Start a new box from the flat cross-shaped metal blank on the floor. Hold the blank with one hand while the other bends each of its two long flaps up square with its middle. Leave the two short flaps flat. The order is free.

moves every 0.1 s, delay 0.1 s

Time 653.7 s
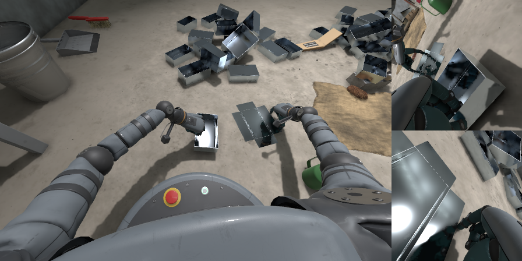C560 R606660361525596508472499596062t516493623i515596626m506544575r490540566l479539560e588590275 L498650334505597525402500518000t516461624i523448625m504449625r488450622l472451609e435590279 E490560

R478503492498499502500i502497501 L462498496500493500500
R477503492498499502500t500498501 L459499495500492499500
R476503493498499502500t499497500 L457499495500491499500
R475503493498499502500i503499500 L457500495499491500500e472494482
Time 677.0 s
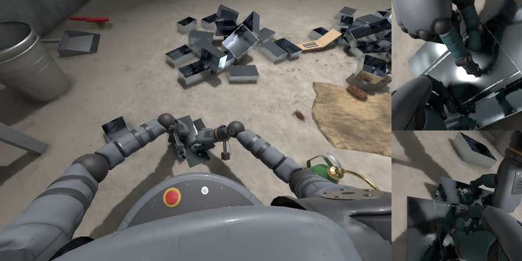C560 R506661321495600501403495523000t533578595i529609622m505540564r490537558l478537554e574605269 L474662332458591500422464449011t518475606i520443600m506455567r490460562l478460554e430594274 E490560

R499496500 L494509495499499498500t500503500i496472506m500500502r500501503
R499493500i499489503 L495504495499499500500i496473506r500500502
R500488500i499494501 L495497495500500499500i496477506m500500501r500500502
R500482501501500500500i499504499 L494490496501500497500i497480505
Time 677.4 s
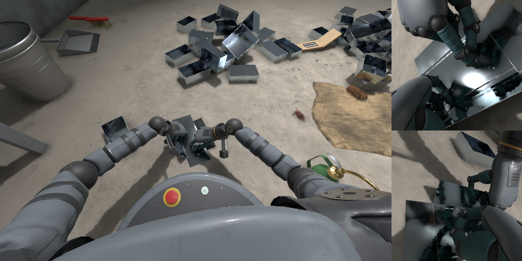C560 R506659321499600500402499522000t533578595i529595626m505540564r490537558l478537554e573604270 L472662331469595503418476448032t516486608i516422605m506456574r490460565l478461559e425594270 E490560

R502477501501500502500i500511497 L493483497502499493500i498488503
R504472500501499504500i500511497 L491475497504499489500i500504501
R507476503502495504500i501509497 L488472496506500487500i502515499
R511485509503491504500i501507498 L486473495506500486500i502516498
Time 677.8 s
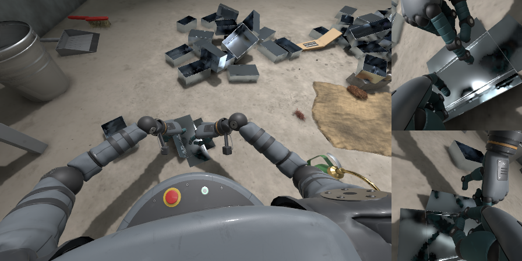C560 R506649321496600501402496521000t533578595i528603624m505540564r490537558l478537554e577602270 L470654329481598507417488446040t516486608i513404611m506456575r490460566l478461560e416592265 E490560

R514491514503487503500 L487476495505500486500
R515494516504485502500i500502499 L489480496505500488500
R515496516505485502500 L493487498503500492500
R515496516504485503500 L497495499501500496500
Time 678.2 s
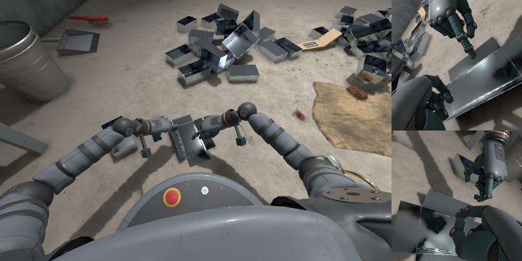C560 R511644325491600504401491506000t533578595i529610622m505540564r490537558l478537554e580598275 L466644327499599515416507446032t516486608i515420609m506456575r490460566l478461560e405588256 E490560

R514496515504486503500
R512497513504488502500
R508498508503492501500
R503499503501496500500 L500500500
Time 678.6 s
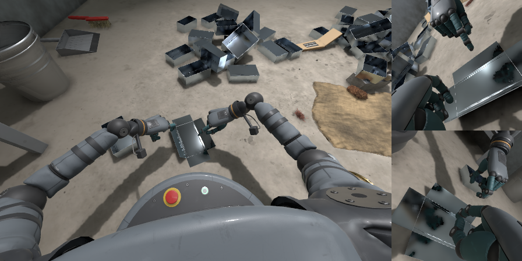C560 R518642333485599508403487481000t533578595i529610621m505540564r490537558l478537554e578595280 L464642327504598517416513447032t516486608i516420609m506456575r490460566l478461560e404588254 E490560

hold
hold
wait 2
Rt499498503
Rt498483517i495499501m500501502r500500501
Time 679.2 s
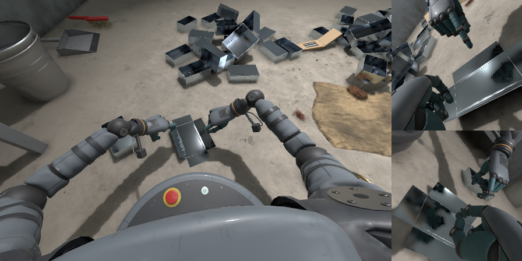C560 R519642334485598509403487478000t533578595i529610621m505540564r490537558l478537554e578595281 L464642327504598517416513447032t516486608i516420609m506456575r490460566l478461560e404588254 E490560

Rt493457529i491498502m501501505r500500502l500500501
Rt489433527i490496503m501503508r500501505l501500502
Rt486429512i493496502m501502507l501501504
Rt488452500i495497501m500502505r500502504l501501504
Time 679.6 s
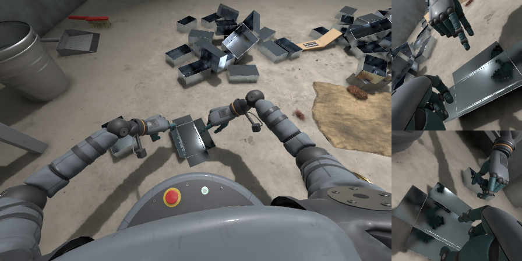C560 R519642334485598509403487478035t525525627i519608623m506542570r490538562l478537556e578595281 L464642327504598517416513447032t516486608i516420609m506456575r490460566l478461560e404588254 E490560

Rt493475495r500501502l501500501
Rl500501501
Rr500501501l500501501
Lt505497502i500497502m500500501
